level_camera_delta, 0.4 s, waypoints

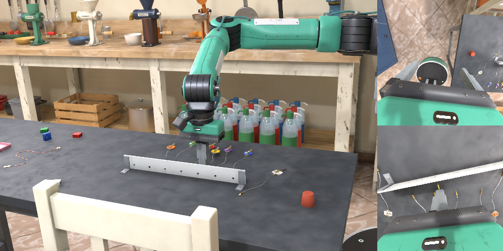R 12 480 1067, 0 100 1, -90 0 43, 0. L 405 264 775, 0 100 0, -86 0 52, 110. Camera 506, -2 33 94, 100 6 0

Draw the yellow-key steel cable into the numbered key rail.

R499500491500505500500 L500500500
